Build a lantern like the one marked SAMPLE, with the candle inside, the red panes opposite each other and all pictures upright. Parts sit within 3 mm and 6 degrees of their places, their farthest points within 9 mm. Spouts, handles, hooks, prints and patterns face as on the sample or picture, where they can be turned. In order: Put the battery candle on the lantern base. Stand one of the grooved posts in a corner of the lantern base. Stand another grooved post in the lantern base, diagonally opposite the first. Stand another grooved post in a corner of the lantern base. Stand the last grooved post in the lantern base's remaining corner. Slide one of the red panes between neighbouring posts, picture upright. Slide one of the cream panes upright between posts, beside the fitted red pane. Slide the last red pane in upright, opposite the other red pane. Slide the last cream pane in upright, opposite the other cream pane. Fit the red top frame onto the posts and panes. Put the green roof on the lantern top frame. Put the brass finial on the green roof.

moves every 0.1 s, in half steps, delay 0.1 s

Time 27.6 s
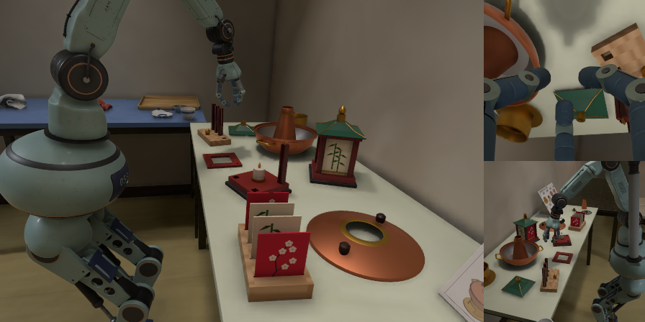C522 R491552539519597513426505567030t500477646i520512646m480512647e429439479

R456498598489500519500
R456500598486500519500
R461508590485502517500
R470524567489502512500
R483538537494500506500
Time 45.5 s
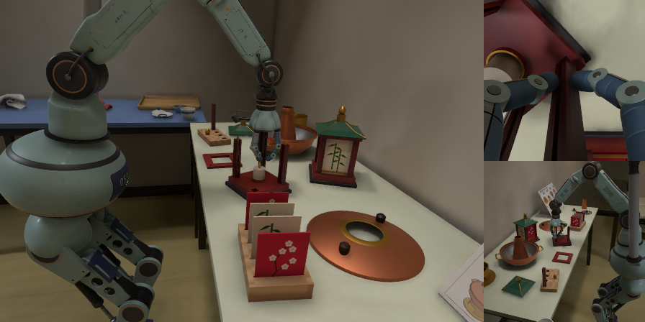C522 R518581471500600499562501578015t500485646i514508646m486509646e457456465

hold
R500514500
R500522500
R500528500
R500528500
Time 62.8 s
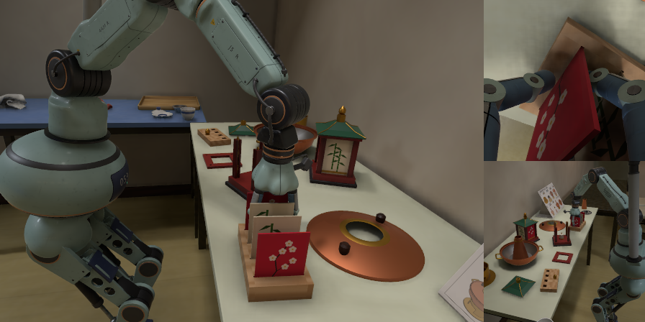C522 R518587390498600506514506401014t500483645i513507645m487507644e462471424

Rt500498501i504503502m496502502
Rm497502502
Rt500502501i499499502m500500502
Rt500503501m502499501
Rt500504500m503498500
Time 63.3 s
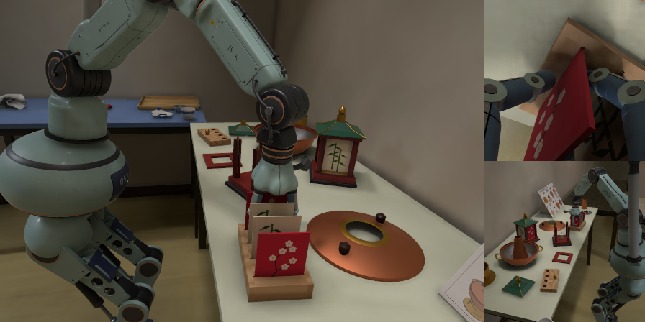C522 R518587391498600506514506401018t500483646i514509646m485509646e462470424

Rt500505500i495497500m504498500
Rt500505500i495497500m504498500
Rt500504500i495497499m504498500
Rt500499500i499499499m504498500
Rt500499500m504497500
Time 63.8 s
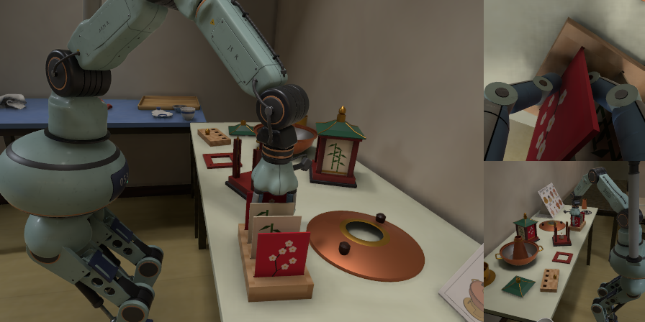C522 R518587391498600506514506401005t500489647i508505647m490506647e462470424

Rm504497500
Rt500501500i500499500
Rt500505498i495497498m504497497
Rt500508496i491495495m507495494
hold
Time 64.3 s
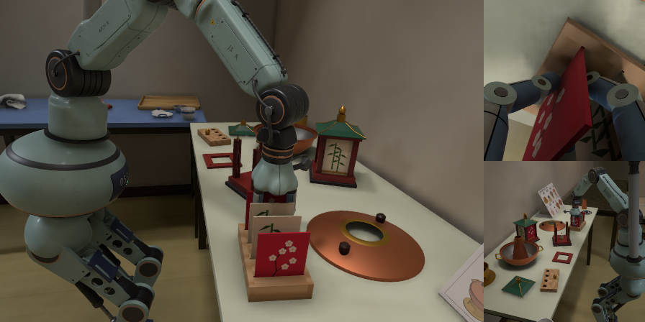C522 R518587391498600506514506401003t500488647i508505647m494504647e462470424

Ri492495495m508495495
Rt500507497
hold
hold
R500476500
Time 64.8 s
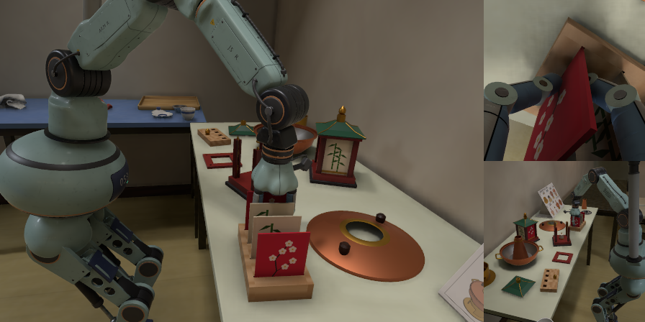C522 R518587391498600506514506401001t500489646i506504646m494504646e462470424

R501448502
R498422508500504500500
R494410520500512500500
R487416546500526500500
R482430571498540501500
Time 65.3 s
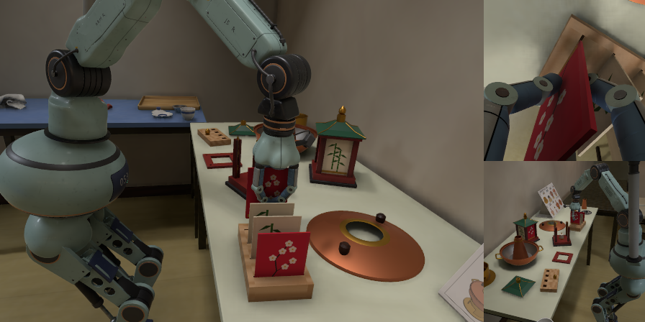C522 R518574392498600506512506401001t500489646i506504646m494504646e457462428

R481446584498546501500
R479452590500550500500
R479454592501552502500
R479456592501552502500
R477456593501552502500
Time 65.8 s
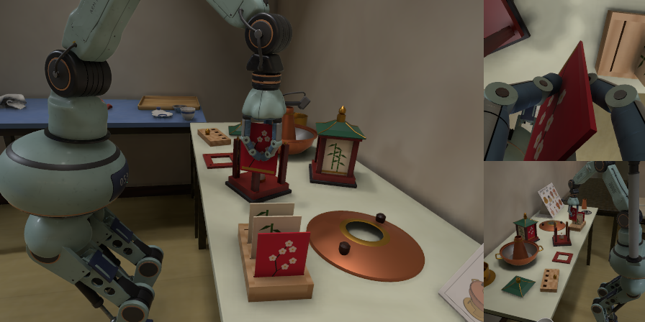C522 R512556415501600504467504406001t500489646i506504646m494504646e445447443

R477454593500552500500
R478456591500552500500
R480462587501550502500
R485492565501538502500
R491520541502524499500
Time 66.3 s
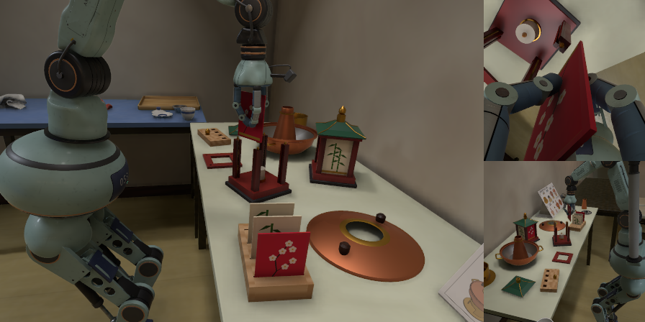C522 R506544440502600502426503432001t500489646i506504646m494504646e431437454

R496520519502512499500
hold
R500502500
hold
hold
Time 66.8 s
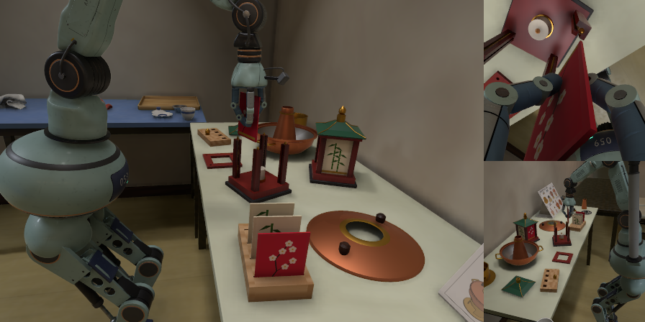C522 R505547446503600502419504441001t500489646i506504646m494504646e431437456

hold
R502508499503500501500
R505514497504500500500
R505516497
R502514499
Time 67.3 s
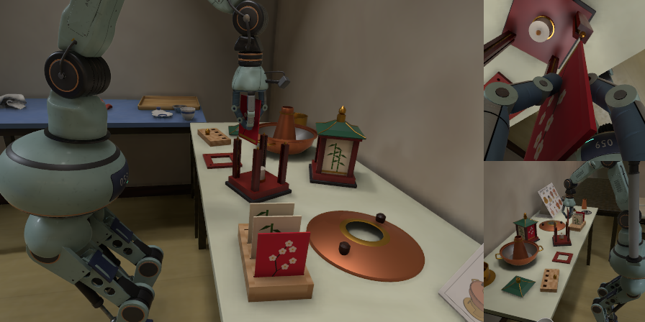C522 R506549446503600504419505441001t500489646i506504646m494504646e432438455

R500514500
R500514500
hold
Rm507495496
hold
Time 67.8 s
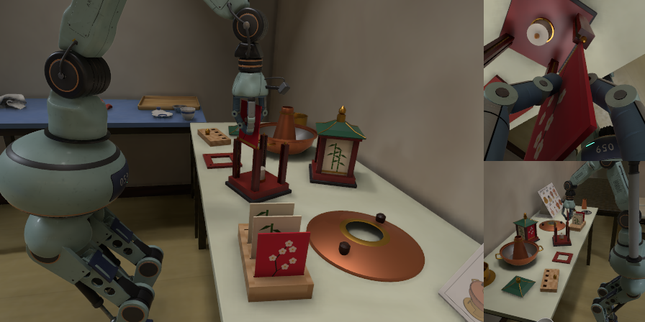C522 R506552446503600504419505441001t500489646i506504646m494504646e434439455

hold
R500520500
R500542500
R501554502
R498562501499500498500
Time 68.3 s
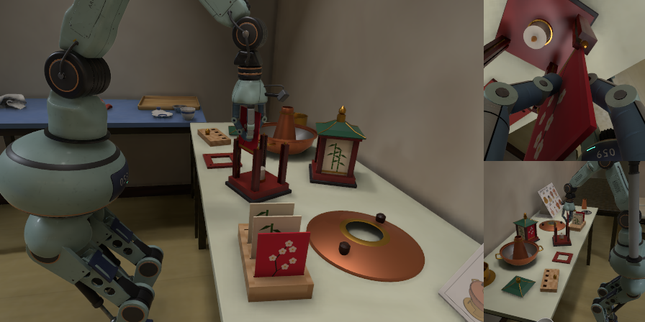C522 R506558446503600504419505441001t500489646i506504646m494504646e436440455

R498566501
R500568500
R500562500499500498500
R498554501
R498542501
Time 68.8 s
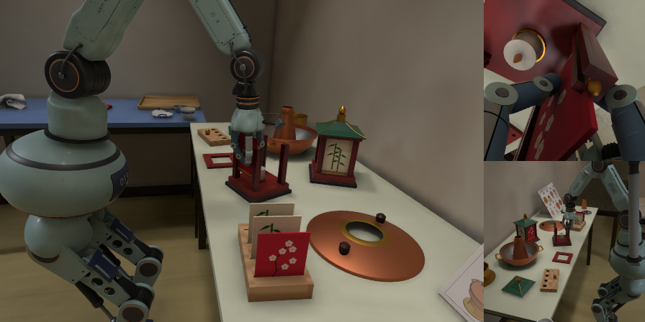C522 R506576446504600503419505441001t500489646i506504646m494504646e446446453

R500526500
R500512500
R500504500
hold
hold
Rt500505498i494496497m505497497
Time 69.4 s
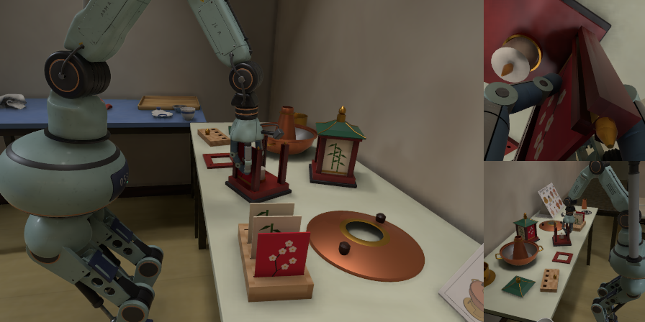C522 R505581446504600503419505441001t500489646i506504646m494504646e450449453

Rt500502499i498499499m502499499
Rt500499500i501501500m499500500
Rt500497500i503501500m497501500
Rt500495500i504502500m496502500
Rt500492500i507503500m491505500
Rt500496500i507503500m492504500
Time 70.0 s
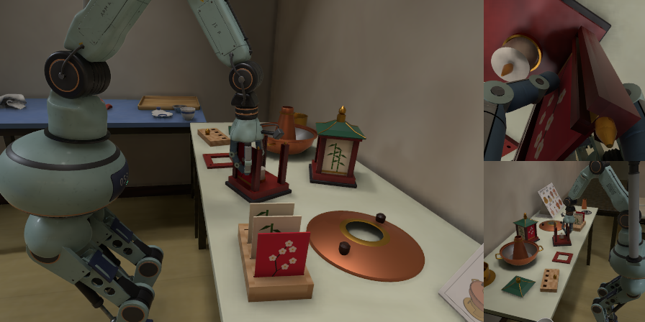C522 R505581446504600503419505441008t500485647i509506646m491506646e450449453

Rm495503500
Rm498501500
Ri501501501
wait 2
R500474500
R500444500
